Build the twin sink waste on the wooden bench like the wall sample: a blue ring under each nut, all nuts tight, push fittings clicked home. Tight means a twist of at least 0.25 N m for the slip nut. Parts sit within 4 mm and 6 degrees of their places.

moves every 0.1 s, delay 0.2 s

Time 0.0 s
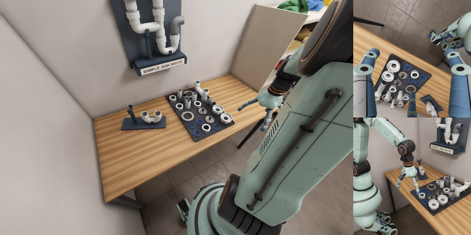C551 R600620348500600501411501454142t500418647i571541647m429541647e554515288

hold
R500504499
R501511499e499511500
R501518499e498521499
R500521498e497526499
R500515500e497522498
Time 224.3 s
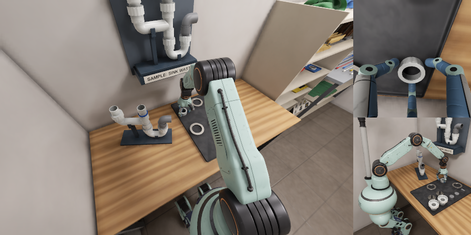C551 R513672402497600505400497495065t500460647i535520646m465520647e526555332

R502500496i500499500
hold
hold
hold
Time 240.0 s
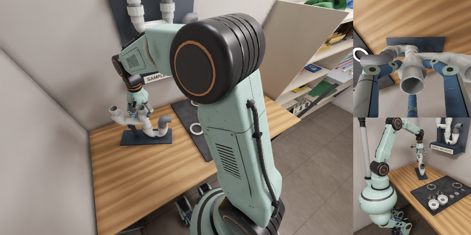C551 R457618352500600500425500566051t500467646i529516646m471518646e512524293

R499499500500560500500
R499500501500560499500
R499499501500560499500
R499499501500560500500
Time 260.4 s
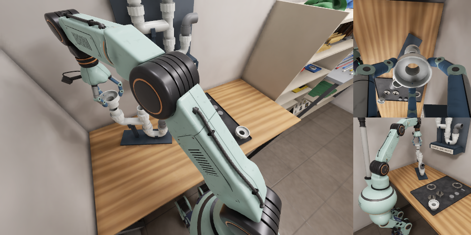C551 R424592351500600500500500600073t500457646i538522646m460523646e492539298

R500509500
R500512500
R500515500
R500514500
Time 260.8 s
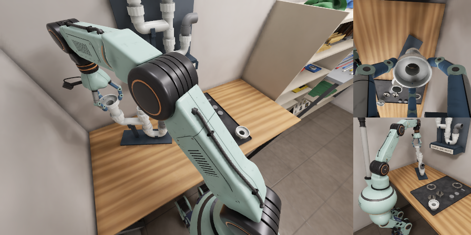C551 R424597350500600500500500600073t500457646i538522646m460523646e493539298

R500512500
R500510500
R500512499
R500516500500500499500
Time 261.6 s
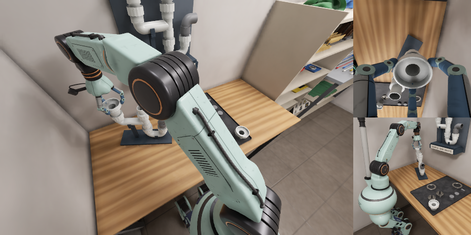C551 R424603351499600501500499600073t500458645i538523646m460524646e492538298

R499514500
R499511500
R499507500
R499502500
R500499500
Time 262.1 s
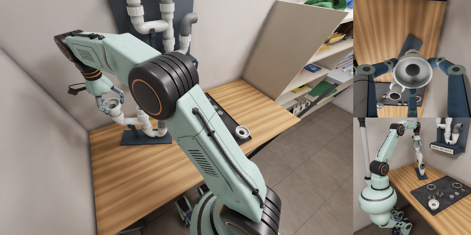C551 R424602351499600500501500600073t500458645i538523646m461524646e492538298

R500497500
R500496500
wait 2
R500497499t500519495i476485493m525485493
Rt500501500i500500501m501500500
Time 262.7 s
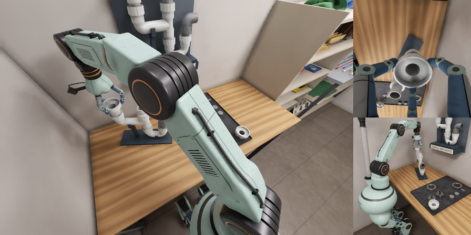C551 R424602350500600500500500600073t500458646i538523646m460524646e493539298

Rt500498500i502501500m498501500
Rt500496500i503502500m497502500
Rt500490500i507503499m493503500
R500500500t500490501i507503500m493503500
Rt500493501i505502500m496501500
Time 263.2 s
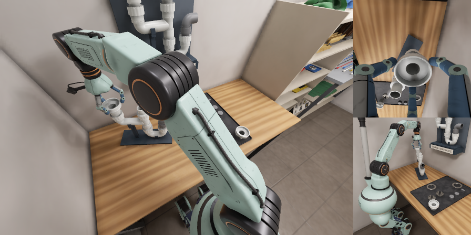C551 R424601350500600500500500600083t500452646i542526646m456527647e493538297

Rt500498500m500499500
R500496500
R500489500
R505481500
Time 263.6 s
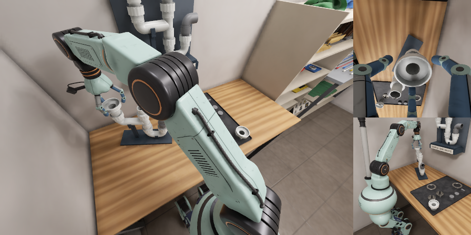C551 R424600350500600500500500600093t500446646i546527647m452527647e493539298

R513476500
R527480501
R543489502500499500500
R553499501500497500500
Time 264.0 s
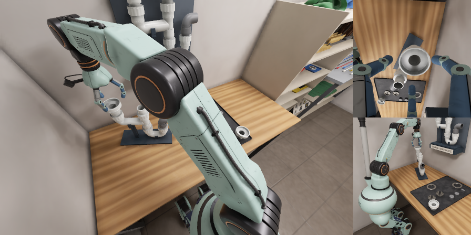C551 R430592351500600500500500600092t500446646i546528647m453527647e498534296

R555506501500496500500
R554512501499496499500
R553515502499496499500
R553516502500496499500
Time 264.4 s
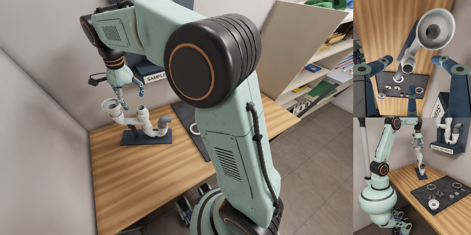C551 R453594351500600500495500600092t500446646i546528647m453527647e514522290

R553517501500496500500
R553519501500496500500
R552520502500496499500
R551520502500496499500
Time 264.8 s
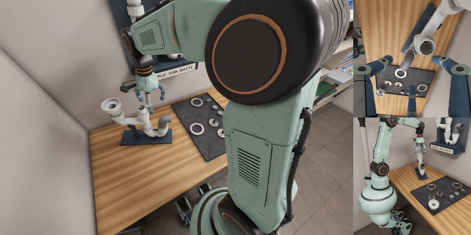C551 R477602351499600500489500599092t500446646i546528647m453527647e525516284

R551520501500496499500
R551521501500496499500
R550521501500496500500
R550522502500496500500
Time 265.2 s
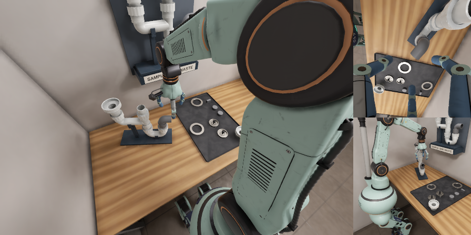C551 R499611351500600500483500598092t500446646i546528647m453527647e532513280

R551522502500496499500
R551523501500495499500
R551523501500495499500
R550523501500496499500
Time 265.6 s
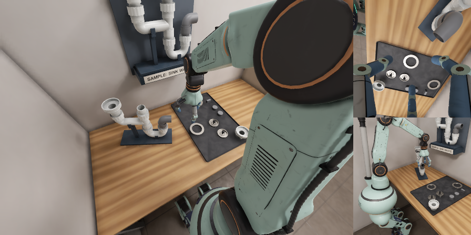C551 R522621352499600500476500597092t500446646i546528647m453527647e535513280

R550523502500496499500
R550522502500496499500
R551522502501496499500
R551523501501496500500
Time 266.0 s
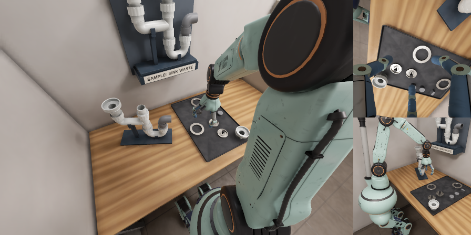C551 R544631352499600499470500595092t500446646i546528647m453527647e539514285

R550523501500496500500
R551523502500496499500
R551522502500496499500
R551521502500496499500
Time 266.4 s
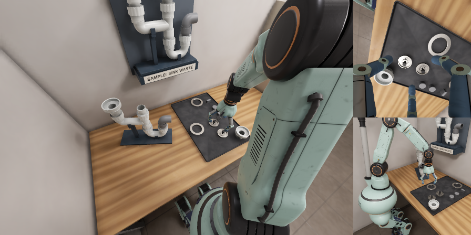C551 R566641352499600500464500593092t500446646i546528647m453527647e546518294

R552521502500496499500
R552520502500497499500
R549518502501498499500
R541514502
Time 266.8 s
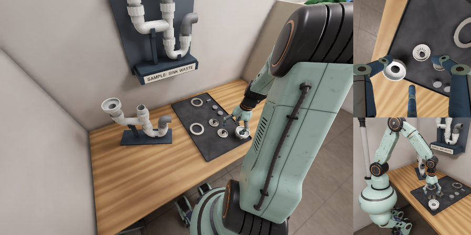C551 R589650353499600500459500591092t500446646i546528647m453527647e557524303

R529510501
R516505501
R507502500
hold
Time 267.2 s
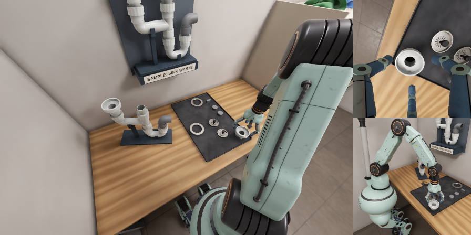C551 R602654353500600500458500591092t500446646i546528647m453527647e565528307

hold
hold
hold
R499505500
R499511499
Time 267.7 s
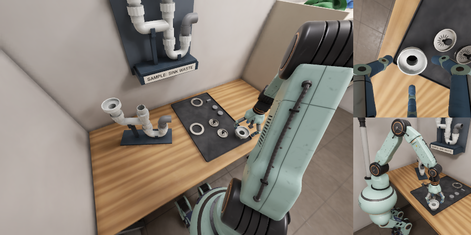C551 R603654353500600500458500591092t500446646i546528647m453527647e565528307

R499517499499500500500
R500521499
R500518499
R500512499
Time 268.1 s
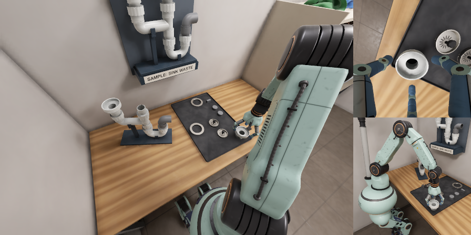C551 R602661353500600499458501591092t500446646i546528647m453527647e567532311

R500506500
hold
hold
hold
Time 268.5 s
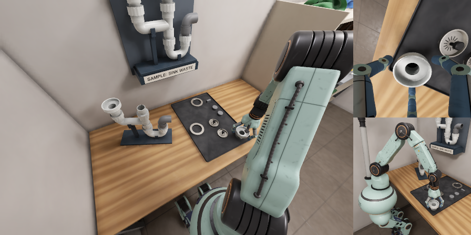C551 R602664352500600500458501591092t500446646i546528647m453527647e568533313

Rt500505500i496497500m504498500
hold
Rt500505500i496497500m504498500
Rt500505500i496497500m504498500
Rt500505500i496497500m504498500
Rt500505500i496498500m504498500
